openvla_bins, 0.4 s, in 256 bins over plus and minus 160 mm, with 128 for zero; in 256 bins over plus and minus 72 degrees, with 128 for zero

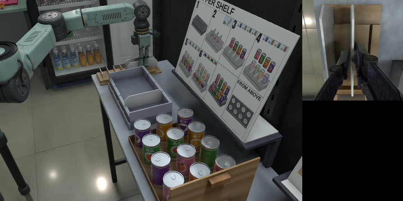R -40 -184 1276, 1 81 59, 37 54 -75, 10. Base. Camera 655, -1 -81 -59

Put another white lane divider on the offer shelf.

128 129 129 128 128 128 0 128 128 128
